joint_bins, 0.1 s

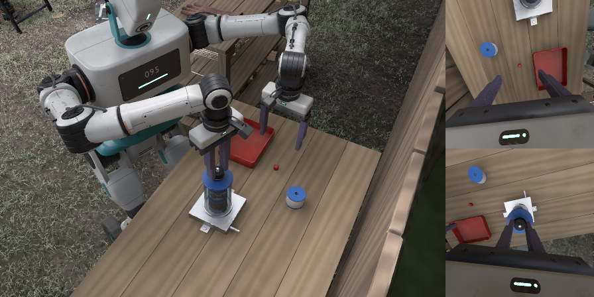R joints 112 13 -89 73 -71 101 -118, 485 -37 988, 0 0 -100, 1 -100 0, 32. L joints 108 39 -91 90 104 -101 -20, 485 201 944, -1 0 -100, -95 -30 1, 102. Torso joints 241. Base. Camera 1009 -464 1819, -51 43 -74, 65 76 0

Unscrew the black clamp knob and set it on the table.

126 128 132 128 125 130 92 1 128 128 128 128 128 128 128 204 128 128 128 128
